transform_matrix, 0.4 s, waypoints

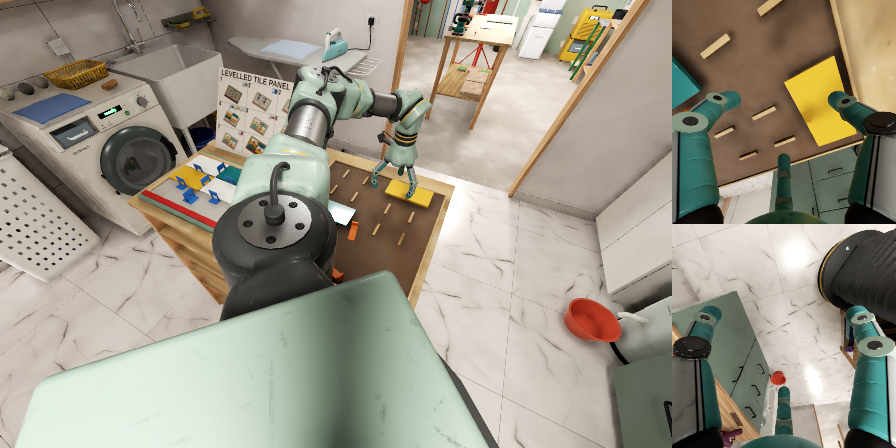R 345 -476 267, 0 0 -100, 0 100 0, 142, tips 0 -82 147, 71 41 147, -71 41 147. L 432 614 89, -2 -1 -100, 71 70 -2, 108, tips 0 63 147, 54 -31 147, -53 -31 147. Base. Head 71 50. Camera 50 74 643, 21 61 -77, 95 -33 0
right matrix: -1.000 0.000 -0.002 0.345 0.000 1.000 0.000 -0.476 0.002 0.000 -1.000 0.267; gripper: 0.142; thumb: 0.000 -0.082 0.147; index: 0.071 0.041 0.147; middle: -0.071 0.041 0.147
left matrix: -0.703 0.711 -0.015 0.432 0.711 0.703 -0.013 0.614 0.001 -0.020 -1.000 0.089; gripper: 0.108; thumb: 0.000 0.063 0.147; index: 0.054 -0.031 0.147; middle: -0.053 -0.031 0.147
base: 0.000 0.000 0.000
head: 1.239 0.870

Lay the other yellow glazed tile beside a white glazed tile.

right matrix: -1.000 0.000 -0.002 0.346 0.000 1.000 0.001 -0.476 0.002 0.001 -1.000 0.267
left matrix: -0.687 0.727 -0.005 0.492 0.727 0.687 -0.001 0.606 0.003 -0.004 -1.000 0.061; index: 0.053 -0.031 0.147; middle: -0.054 -0.031 0.147
head: 1.238 0.870
